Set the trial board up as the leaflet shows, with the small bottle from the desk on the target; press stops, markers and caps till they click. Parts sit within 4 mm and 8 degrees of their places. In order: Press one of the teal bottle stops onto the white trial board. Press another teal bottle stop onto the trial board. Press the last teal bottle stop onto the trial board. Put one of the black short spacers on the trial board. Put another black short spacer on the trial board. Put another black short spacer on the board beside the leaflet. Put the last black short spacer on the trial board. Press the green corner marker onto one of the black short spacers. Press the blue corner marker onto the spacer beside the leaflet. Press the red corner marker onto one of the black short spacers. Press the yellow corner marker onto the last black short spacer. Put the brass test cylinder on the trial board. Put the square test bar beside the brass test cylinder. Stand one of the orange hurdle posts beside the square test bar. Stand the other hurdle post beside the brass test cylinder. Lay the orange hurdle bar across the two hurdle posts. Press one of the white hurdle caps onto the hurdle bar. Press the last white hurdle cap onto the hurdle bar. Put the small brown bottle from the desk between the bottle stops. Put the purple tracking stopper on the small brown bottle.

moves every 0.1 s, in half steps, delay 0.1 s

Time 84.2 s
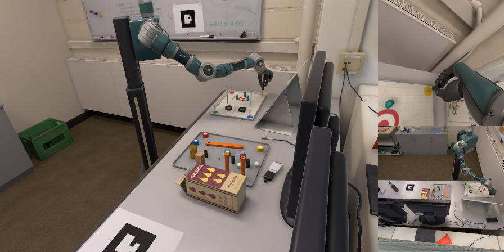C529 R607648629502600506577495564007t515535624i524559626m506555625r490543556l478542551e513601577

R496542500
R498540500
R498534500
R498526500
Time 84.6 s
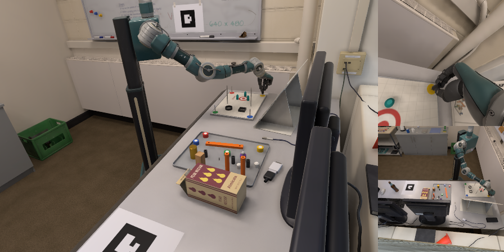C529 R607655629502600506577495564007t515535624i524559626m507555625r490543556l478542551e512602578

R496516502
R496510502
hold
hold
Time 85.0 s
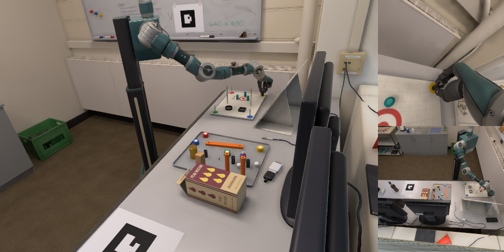C529 R607659629502600506577495564007t515535624i524559626m507555625r490543556l478542551e512602579

Rt503508497i498491496
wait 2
Rt501504499i499496499
R498498500t500500501i500500501m500500501
Rt500499500i500501500m500501500
R498498500t500498500i500501500m500502500
Rt500498500i500502500m500503500
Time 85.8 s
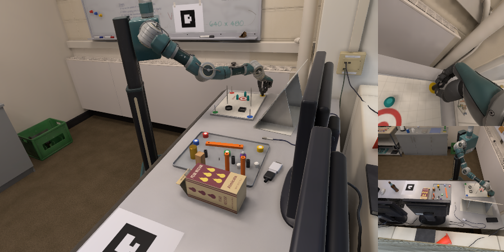C529 R607659629502600506577495564008t515534624i525560626m507555626r490543556l478542551e512602579

R498492500t500497500i499503500m500504500
R496472498t500492500i500508499m500510500r500499502l501498502
R496448494500502500500t500492500i499508499m500511500r500498506l500499503
R493426474500508500500i500506499r500499505l500498505
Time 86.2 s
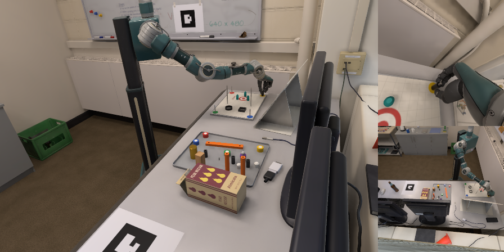C529 R607657628502600506577495563017t515530624i524564626m507561625r490542557l478541552e512602579

R490414448500514500500i499502500r500499503l500499503
R485418421498518500500r500500502l500500502
R483428407498522500500r500500502l501500502
R480438399500524502500r500501503
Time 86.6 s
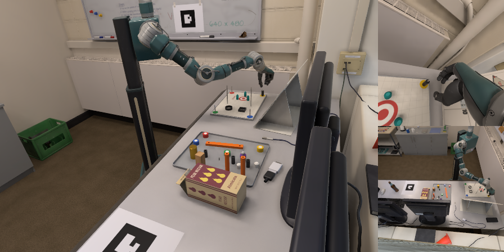C529 R605642619503600505582495557030t515525624i524570625m507569625r490541562l478540556e510604569

R478440399500526502500r500500502
R474440399498526502500r500500502l500500502
R472438401498526500500
R470438401498526500500r500499501
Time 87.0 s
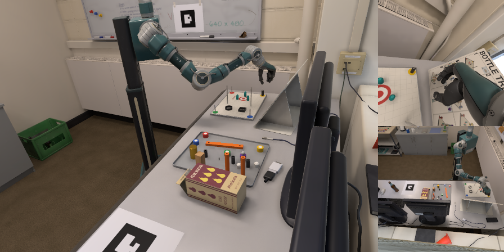C529 R602630598503600504591495542030t515524624i523569625m507569625r490541565l479540558e505605555

R467438403500526502500r500499501l500499501
R463438405500526502500
R461438405498526502500
R455442404498526502500
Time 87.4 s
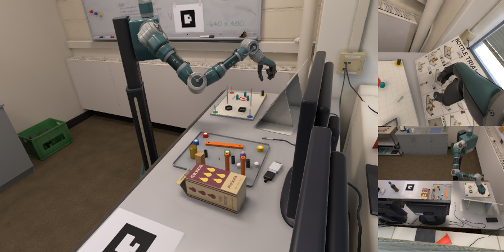C529 R596618578503600504597496524030t515524624i523569625m507569625r490540566l478539560e500604543

R453448404498528502500
R448458402498530502500
R444470400498530502500
R438484400500530502500
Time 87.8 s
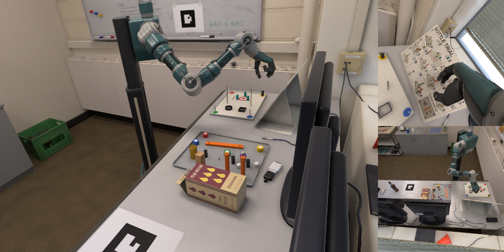C529 R587607558503600502600497505030t515524624i523569625m507569625r490540566l478539560e494602533

R434492400500530502500
R431500403498532502500
R427508405498532502500
R427524411498530502500
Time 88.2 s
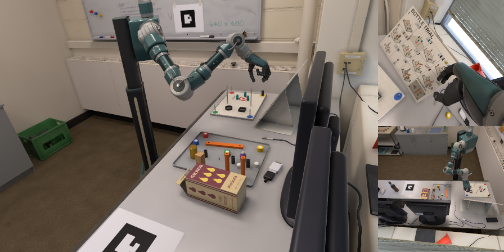C529 R576605540503600501599497487030t515524624i523569625m507569625r490540566l478539560e481601522

R427538415500528502500
R425550421500528502500
R423554425498528502500
R423556429498528502500
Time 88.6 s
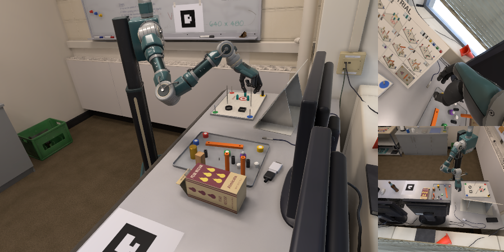C529 R560613520502600501593498464030t515524624i523569625m507569625r490540566l478539560e464604517

R420556431498528502500
R418556433500528502500
R414556435500528502500
R414556437500526502500
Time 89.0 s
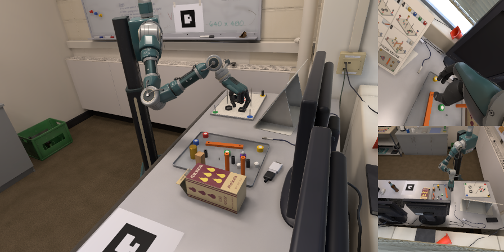C529 R545624505501600500585499447030t515524624i523569625m507569625r490540566l478539560e447609519

R412554439498526502500
R410554441498526502500
R408554443500528502500
R406554445500526502500
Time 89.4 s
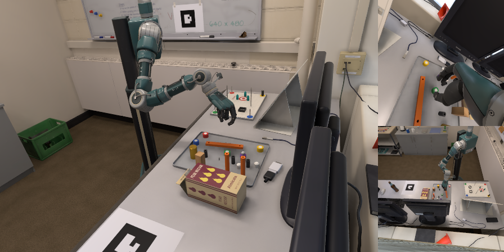C529 R527635492500600500573500432030t515524624i523569625m507569625r490540566l478539560e432613526

R408554449500526500500
R417560457498522500500
R431564467500518500500e461506533
R455558478500512502500e475504521
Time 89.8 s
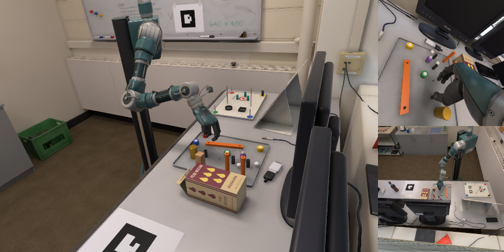C529 R510646482500600500560500420030t515524624i523569625m507569625r490540566l478539560e420615534

R476544489
R494526498
R498510502
hold
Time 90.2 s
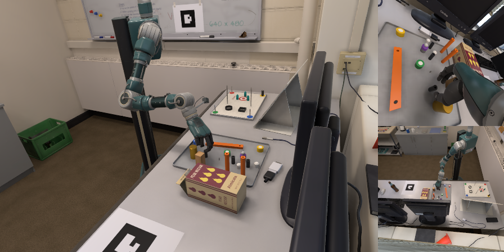C529 R503656478500600501556501417030t515524624i523569625m507569625r490540566l478539560e417616538

hold
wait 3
R504498502
hold
hold
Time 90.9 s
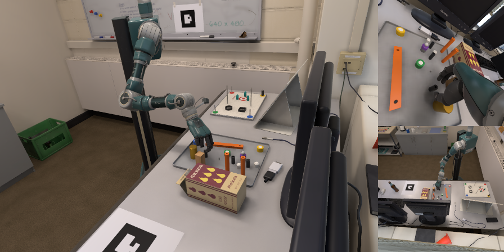C529 R503656479499600500556501417030t515524624i523569625m507569625r490540566l478539560e417616538

hold
R500514502500502500500t500503500i500497500m500497500
R500526504t500505500i500495500m500495500
R500532504i500495500m500495500
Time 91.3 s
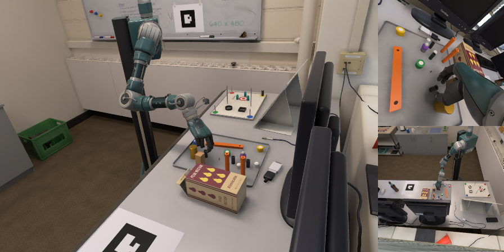C529 R504658479499600500555501417027t515526624i523568625m507568625r490540566l478539560e417616538

R500522504t500504500i500495500m500494500
R500514502t500504500i500495500m500494500
Rt500504500i500495500m500494500
Rt500504500i500494500m500494500
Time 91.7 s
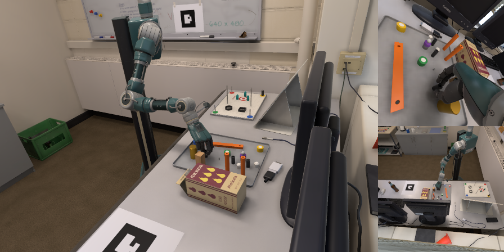C529 R504662479499600500555501417015t515531624i523562626m507560626r490540566l478539560e418618539

Rt500504500i500494500m500494500
Rt499500500i500494500m500494500
Rt500503499i500498499m500498499
Rt500509497i499498498m499498497r500500498l501501498
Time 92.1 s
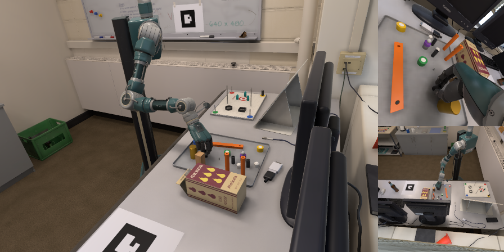C529 R504662479500600500555501417009t515531625i524556626m507555626r490540566l478539560e418618540

Rt501513496i499498498m499498497r500500497
Rt501511497m500497498l501501497
Ri499495498m500495498r500500497l501500497
Ri499494498r500500497
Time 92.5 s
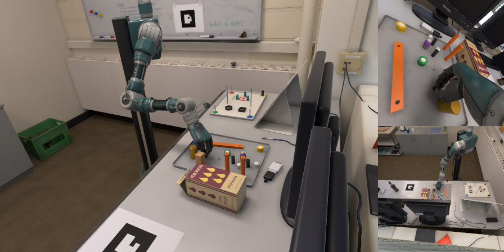C529 R504662479499600501555501417007t516535624i524558625m506556625r490540563l479540557e418618540

Rr500500497l500500498
Rt500510497r500500497l500500498
Rl500500498
Rm500495498r500501497l500501498
R500486504l500501498
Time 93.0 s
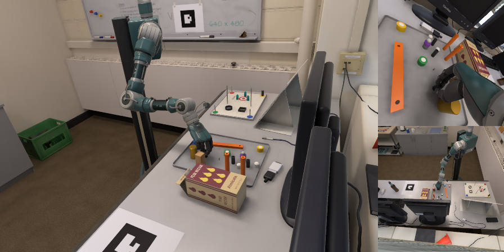C529 R504662479499600501555501417007t515534624i524557625m506556625r490540559l479540554e418618540

R502462506t501511497l500501498
R511442520498494500500
R528436545500484500500m499494498r500501499l500501499
R545446572500474502500
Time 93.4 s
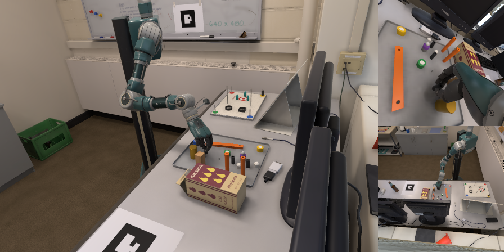C529 R504656480500600500556500417007t516535624i524557625m507556625r490541557l478541552e417617538

R557462590500468502500
R560474600500466500500i499494498r499501499
R560478604502464500500e518498487
R558478606502464500500e523498483
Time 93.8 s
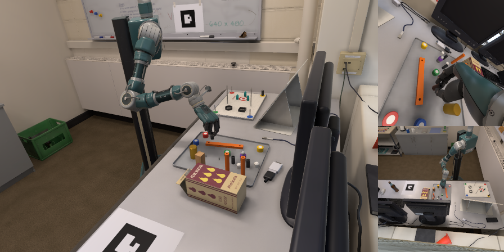C529 R514647496499600500571500430006t516535624i524557625m506556626r490542556l478542551e419616536

R556480608500464500500e529500483
R556480608500464500500
R554478610502462500500
R552478610502462500500
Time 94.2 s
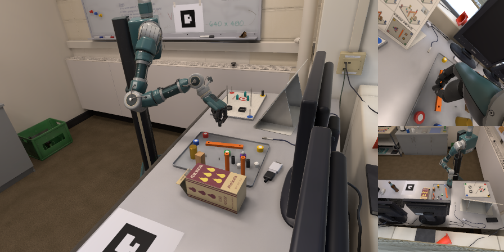C529 R526643517499600499586501450006t516535624i524557625m506556626r490542556l478542551e425617533

R548478610502464498500
R546478612502464498500
R544478614500464500500
R544478614500462500500
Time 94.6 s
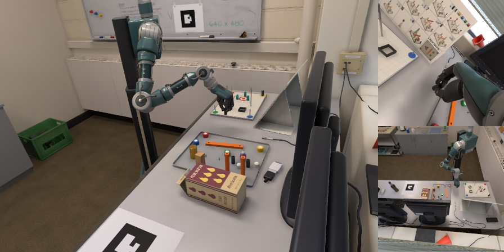C529 R534640536499600500595501470006t516535624i524557625m506556626r490542556l478542551e435618532

R542478614502464500500
R538478613502464500500
R536478615502464498500
R534478617500462498500
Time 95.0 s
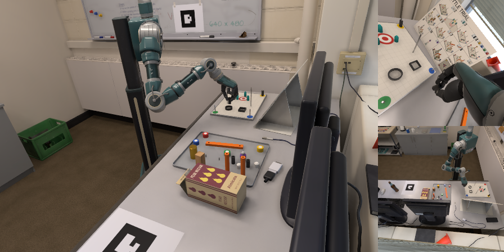C529 R544635562499600499600501498006t516535624i524557625m506556626r490542556l478542551e450619533

R532478617502462500500
R528478617502464500500
R526478617502464500500
R524478619500464498500
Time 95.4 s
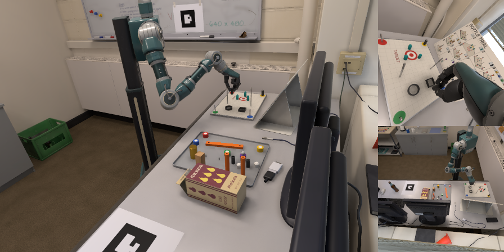C529 R551631585499600499597501524006t516535624i524557625m506556626r490542556l478542551e466621539

R524480619500464500500t499510496r500501500
R522490621502464500500
R520504621502462500500
R516518619502464498500
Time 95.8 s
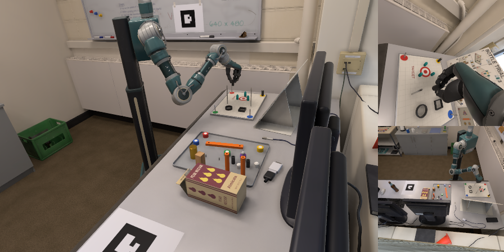C529 R555627608500600499588501547006t515535624i524557625m506556626r490543556l478542551e481620550

R514526619500464498500
R512530619500464500500
R512532619502464500500e542488558
R508538610502468500500e543480540
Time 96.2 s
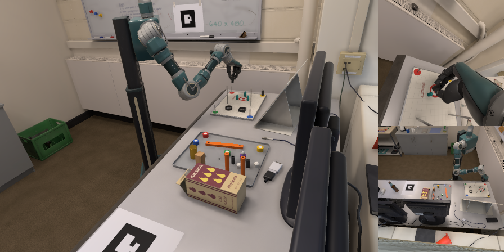C529 R559632632500600499573501568006t515535624i524557625m506556626r490543556l478542551e490619563

R507548596502472498500e543474522
R503552570502480498500t501510497m500494497e527482515
R501552538502490500500
R497538516502496500500
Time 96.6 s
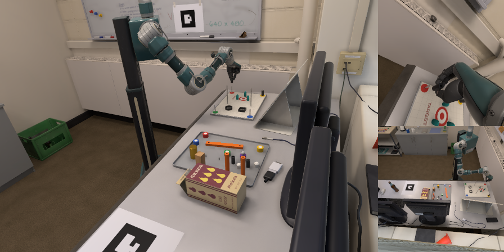C529 R560640651500600499558501581006t515535624i524557625m506556626r490543556l478542551e498615569

hold
R498504502
hold
hold
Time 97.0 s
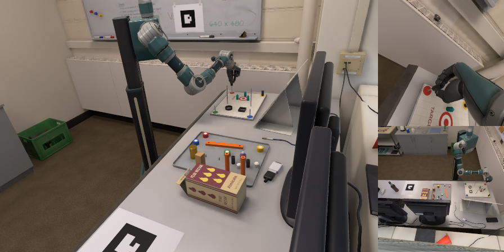C529 R560645653500600500557500582006t515534624i524557625m506555625r490543556l478542551e498616570

hold
hold
hold
R496500502
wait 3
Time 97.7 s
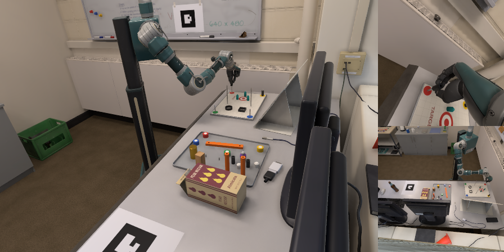C529 R560645653500600500557500582006t515534624i524557625m506555625r490543556l478542551e497616570

R496502502502500494500
R496506502504500488500
R496508502504500490500
R498506500
R498506502
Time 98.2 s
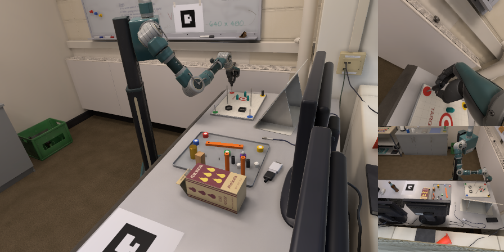C529 R560646653505600502557496582006t515534624i524557625m506555625r490543556l478542551e495617569

R498508502
R498506502
hold
hold
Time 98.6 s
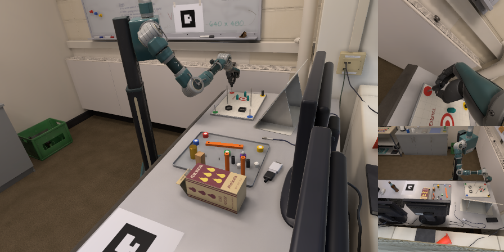C529 R560648654505600503557495582006t515534624i524557625m506555625r490543556l478542551e494618569

R498514500
R498530500
R498542500
R498542502
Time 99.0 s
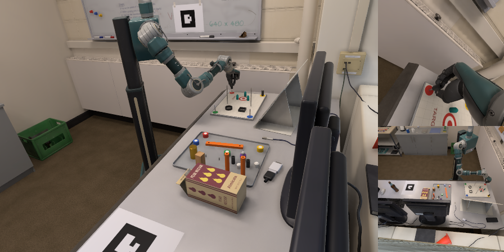C529 R560652653505600503557495582006t515535624i524557625m506555625r490543556l478542551e494618568

R498536502
R498526502
R498516500
R498510502
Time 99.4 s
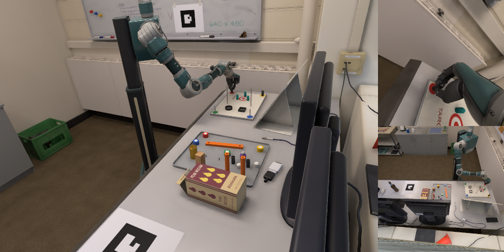C529 R560658653505600503557495582006t515535624i524557625m506555625r490543556l478542551e492619569

hold
hold
R498502500
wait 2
Rt501505499i499497499m500497499
R498500500t500499500i500499500m500499500
Ri500501500m500501500
Rt500499500i500502500m500502500
R496500500t500498500i500502500m500502500
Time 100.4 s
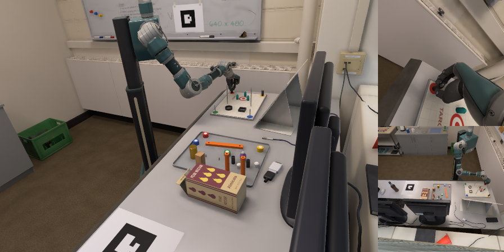C529 R560659653505600503557495582009t515533624i524558625m506557626r490543556l478542551e492620569

R496494500t500497500i500503500m500503500
R498474500t500491500i500510499m500512499r500498503l501498502
R500452494500504500500t500493500i500512499m500514499r500497504l501498503
R503428472500514500500i499509500m500510499r500498506l501498506
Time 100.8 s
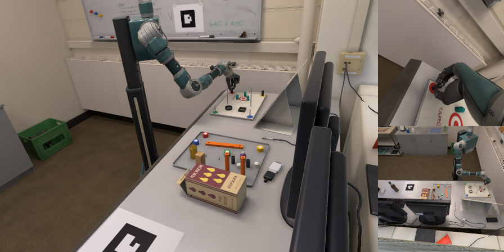C529 R560657653505600503557495582017t515529624i524562625m506561625r490542557l478541552e492619569

R504420446500526500500i500502501m500502501r500500504
R505430418500538500500r500500503
R506448400498546500500r500500502l500500502
R504460390498552502500m500499500r500500502l500500502
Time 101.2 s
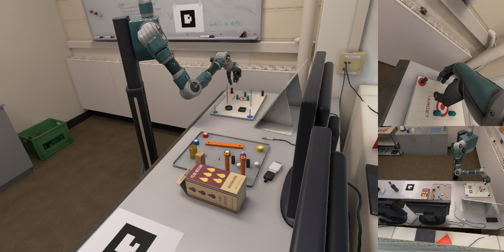C529 R561642640506600502572495569030t515524624i524569625m506570626r490540563l479539557e491619563

R504462390498552502500r500500502
R502466388500554502500r500500502
R500472386500554502500
R498484382498556502500
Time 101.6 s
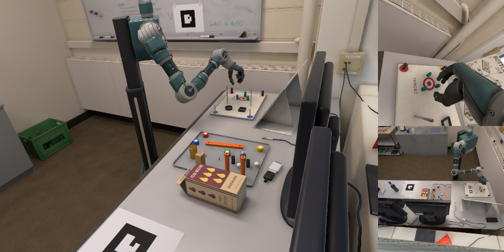C529 R562636621505600500590495543030t515524624i524569625m506569626r490540565l479539559e485620554

R496494382498556502500
R494502382498556502500
R494506382498556502500
R492510382498556502500
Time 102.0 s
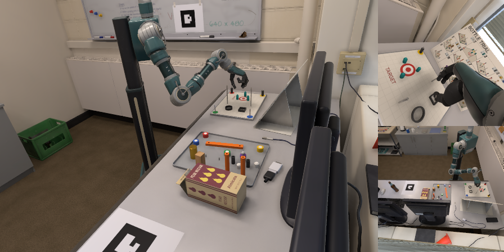C529 R562634594503600498600497502030t515524624i524569625m506569626r490540566l479539559e478620546

R490512382500556500500
R486512381500556500500
R484512383498558502500
R482512383498558502500e477496481
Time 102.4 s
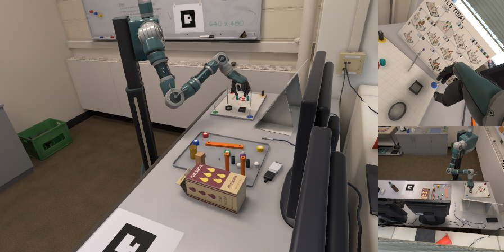C529 R560636570502600498593498464030t515524624i524569625m506569626r490540566l479539559e470621542

R482512383500556502500
R480512383500556500500
R476510383500556500500
R474510385498556500500
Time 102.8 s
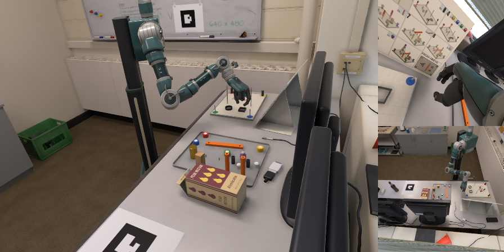C529 R557639546500600498572499431030t515524624i524569625m506569626r490540566l479539559e466620538

R474510385498556502500
R472512385500556502500e498494488
R470510387500556500500e501492486
R468510385498556500500e503490486
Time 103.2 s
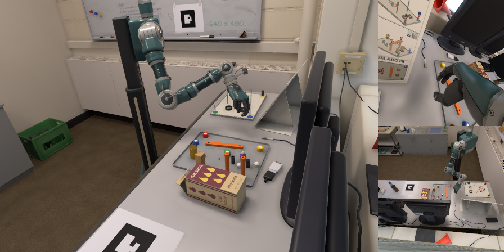C529 R552641523499600499541500409030t515524624i524569625m506569626r490540566l479539559e464620537

R466510389498556500500e508490490
R464508389500556500500e514490489
R462508389500556500500e516488487
R462508389500556498500e521484483
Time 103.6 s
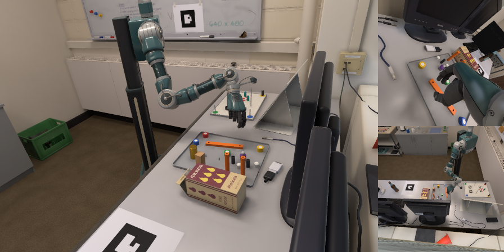C529 R546643500498600500503500400030t515524624i524569625m506569626r490540566l479539559e465618535

R460510388498554498500
R456512390498554500500
R456514394498554500500
R459526408500548500500
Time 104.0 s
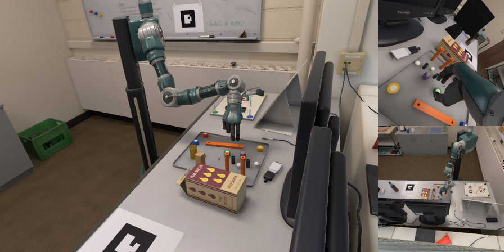C529 R538646478499600501466500406030t515524624i524569625m506569626r490540566l479539559e469615531

R467538425500538500500
R478544453498524500500
R489540478498512500500
R496524496
